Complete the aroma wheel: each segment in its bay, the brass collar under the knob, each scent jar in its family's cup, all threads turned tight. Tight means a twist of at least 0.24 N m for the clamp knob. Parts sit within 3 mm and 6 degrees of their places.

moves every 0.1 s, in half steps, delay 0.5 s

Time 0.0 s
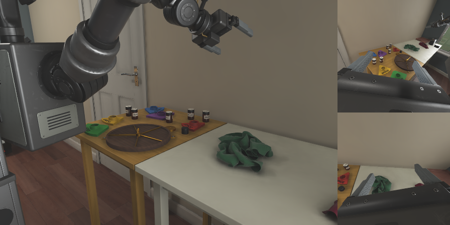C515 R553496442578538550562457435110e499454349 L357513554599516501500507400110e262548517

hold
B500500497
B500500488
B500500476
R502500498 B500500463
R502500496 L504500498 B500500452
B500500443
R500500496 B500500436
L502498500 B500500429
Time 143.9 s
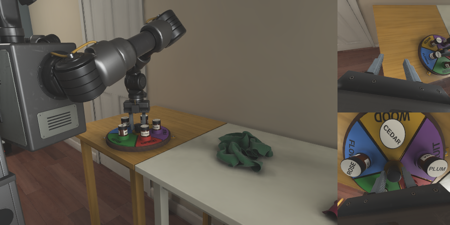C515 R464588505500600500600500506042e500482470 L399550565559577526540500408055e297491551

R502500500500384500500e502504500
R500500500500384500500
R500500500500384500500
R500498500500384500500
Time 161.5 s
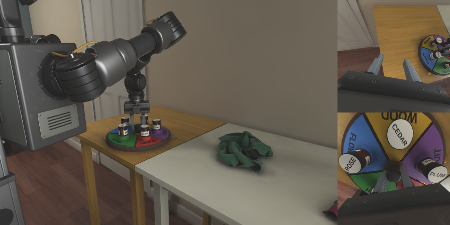C515 R464589505500600499600500503034e501484471 L399550565559577526540500408055e297491551

R498500500502570498500e502506500
R498500500502570498500
R498500500502572498500
R498500500502570498500
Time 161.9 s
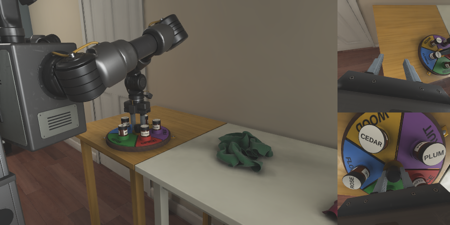C515 R464589505500600499589500455034e503486471 L399550565559577526540500408055e297490551

R498500500502570498500
R498500500502568498500
R498500500500554498500e500504502
R500500500500490500500
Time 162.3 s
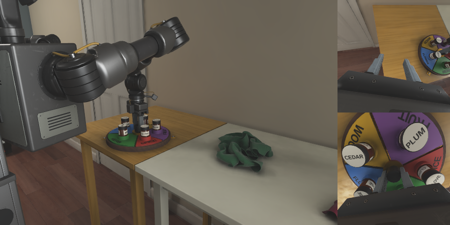C515 R464589505500600499557500418034e504488470 L399550565559577526540500408055e297491551

hold
hold
hold
hold
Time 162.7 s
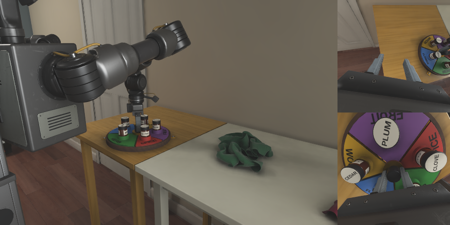C515 R464589505500600500513500401034e505491470 L399550565559577526540500408055e297491551

R498500500500504500490
R498500500500510500500
R498500500500512500500
hold
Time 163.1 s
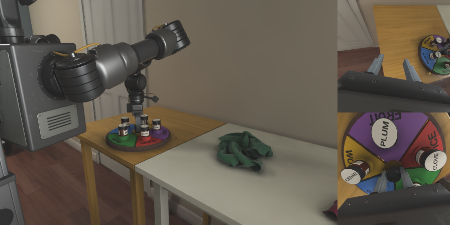C515 R464589505500600500516500401034e505491470 L399550565559577526540500408055e297491551

hold
hold
hold
R498500500500504500518
hold
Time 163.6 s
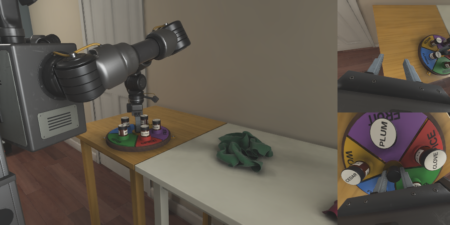C515 R464589505500600500513500401034e505491470 L399550565559577526540500408055e297491551

hold
hold
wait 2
R506482498502502500500
R516454496504500498500
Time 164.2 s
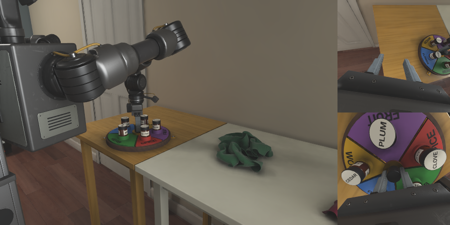C515 R464589505500600500512500401040e505491470 L399550565559577526540500408055e297491551

R532430496514500494500
R548424495524500488500
R564426493532500482500
R572432491534500482500
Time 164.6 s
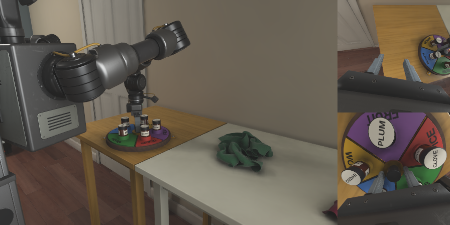C515 R464589505500600500511500401052e505491470 L399550565559577526540500408055e297491551

R576434491536500482500
R578436491536500482500e541464417
R572442491530500484500e535472420
R562450491522500488500e531484428
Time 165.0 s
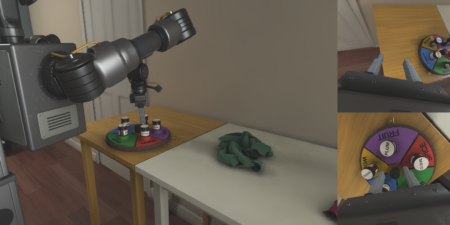C515 R472575504506599512511511401052e509482462 L399550565559577526540500408055e297491551

R544464493514500494500e525494446
R520482498
R506496500502500498500
hold
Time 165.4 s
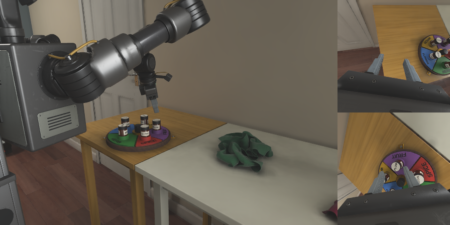C515 R488562502518591537514535407052e518474446 L399550565559577526540500408055e297491551

hold
hold
hold
hold
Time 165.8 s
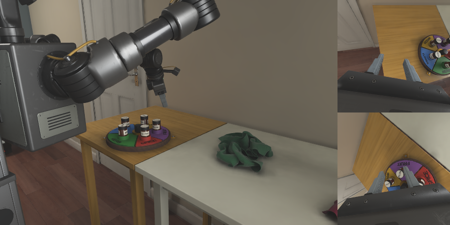C515 R495555501521587545515542411052e523472435 L399550565559577526540500408055e297490551

hold
hold
hold
hold
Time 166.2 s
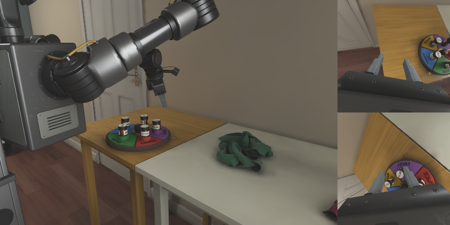C515 R495556501522587545515542411052e523471435 L399550565559577526540500408055e297491551

hold
hold
hold
hold
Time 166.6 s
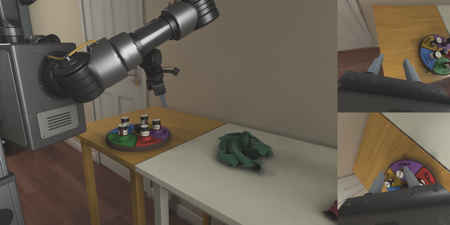C515 R495556501522587545515542411052e523471435 L399550565559577526540500408055e297491551

hold
hold
hold
hold
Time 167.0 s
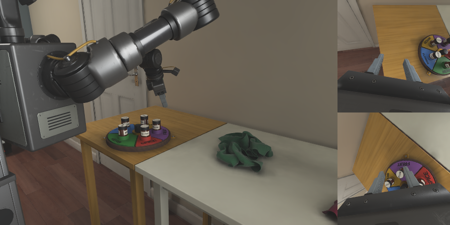C515 R495556501522587545515542411052e523471435 L399550565559577526540500408055e297491551

done
